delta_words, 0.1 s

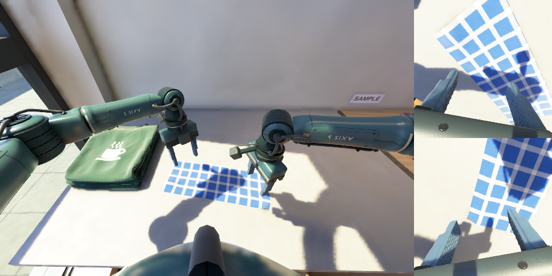R 153 420 277, 0 100 0, -30 0 95, 68. L -76 416 372, 13 97 -18, 83 -1 56, 68. Base. Head 0 41. Camera 1341, 0 66 75, 100 0 0

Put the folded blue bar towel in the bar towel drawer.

R left 7 down 1 away 1 cw 10 L right 8 down 2 away 6 tipaway 1 cw 4 open 2 E500500
